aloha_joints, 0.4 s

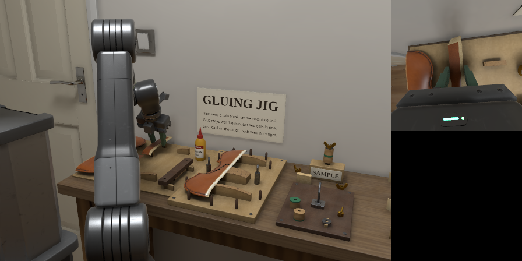R joints -37 41 75 -13 41 40, 630 314 40, 40 13 -91, 11 -99 -9, 34. Torso joints 302. Base. Camera -416 -460 507, 82 48 -31, 50 -86 -1
[-0.651, 0.717, 1.304, -0.220, 0.720, 0.701, 0.31, 0.302, 0.000, 0.000, 0.000]

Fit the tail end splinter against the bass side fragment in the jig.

[-0.628, 0.599, 1.291, -0.169, 0.837, 0.632, 0.24, 0.302, 0.000, 0.000, 0.000]
